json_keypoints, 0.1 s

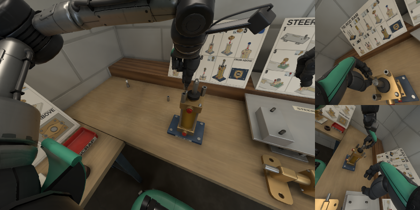R 442 -184 1121, 1 0 -100, 34 94 1, 26, tips 14 26 124, 24 67 125, 6 67 125, -10 40 66, -21 39 59. L 466 80 1057, 1 1 -100, -97 -23 -1, 6, tips 15 -35 124, 24 -56 125, 6 -57 125, -10 -42 56, -22 -42 51. Base. Head 24 36. Camera 153 35 1257, 63 33 -71, 40 -91 -7
{"right": {"points": [439.9, -184.2, 1240.7, 433.9, -205.7, 1120.6, 449.3, -162.5, 1120.8], "thumb": [14.5, 26.5, 124.0], "index": [23.7, 67.1, 125.2], "middle": [6.2, 67.5, 124.9], "ring": [-9.9, 40.2, 65.9], "little": [-21.1, 38.7, 59.3]}, "left": {"points": [465.5, 79.0, 1177.4, 453.8, 77.2, 1057.3, 479.1, 83.2, 1057.5], "thumb": [15.4, -35.5, 124.0], "index": [23.8, -55.7, 125.4], "middle": [6.4, -57.1, 125.2], "ring": [-10.0, -42.1, 56.0], "little": [-22.0, -41.7, 50.8]}, "base": [0.0, 0.0, 0.000], "head": [0.420, 0.630]}

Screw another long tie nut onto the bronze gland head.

{"right": {"points": [439.7, -183.1, 1240.9, 433.8, -204.6, 1120.8, 449.1, -161.5, 1121.1], "thumb": [14.6, 26.4, 124.0], "ring": [-10.3, 39.5, 65.4], "little": [-20.7, 38.6, 59.2]}, "left": {"points": [466.8, 74.9, 1175.5, 458.2, 73.3, 1055.4, 477.7, 77.9, 1055.6], "thumb": [17.0, -51.6, 118.4], "index": [22.0, -48.6, 122.8], "middle": [5.5, -48.2, 121.3], "ring": [-10.5, -41.6, 56.6], "little": [-21.6, -41.7, 50.7]}}
